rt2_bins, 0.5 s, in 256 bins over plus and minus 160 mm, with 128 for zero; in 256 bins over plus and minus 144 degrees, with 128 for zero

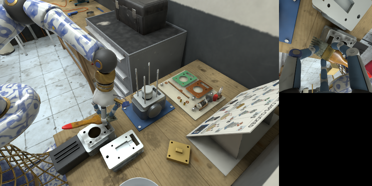R 445 -265 105, -25 -2 -97, -97 3 25, 45, tips 0 -28 146, 30 9 148, -30 10 148. Base. Camera 384 -653 622, 35 58 -73, 83 -56 -4

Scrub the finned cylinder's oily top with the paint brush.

0 67 128 128 128 128 128 201 128 129 129 128 128 128 128 128 128 128 128 128
